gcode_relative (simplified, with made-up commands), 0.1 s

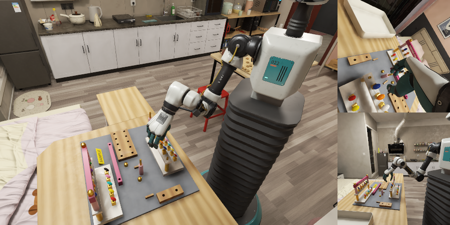R 468 -305 198, 0 -15 -99, 100 0 0, 34, tips 15 22 124, 24 71 125, 6 71 125, -10 40 66, -21 39 60. Base. Camera 929 23 801, -67 -42 -62, -56 83 5

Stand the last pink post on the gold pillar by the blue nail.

G91 G1 X0.5 Y0.6 Z-0.1 A0.0 B0.0 C0.0 S33.7
